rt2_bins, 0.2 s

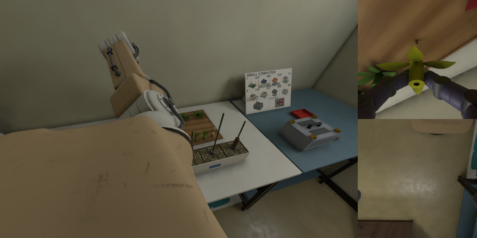R 366 -181 307, 0 0 -100, 0 100 0, 126, tips 0 -74 146, 0 74 147. L 111 766 77, 34 36 -87, -73 69 0, 12, tips 0 14 146, 0 -15 147. Base. Head 77 40. Camera 37 85 616, 17 74 -65, 97 -23 0

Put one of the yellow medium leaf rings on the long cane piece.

0 128 128 128 128 128 128 0 128 128 128 128 128 128 128 128 132 128 128 128 254 128 128 128 128 128 128 128 128 128 128 128
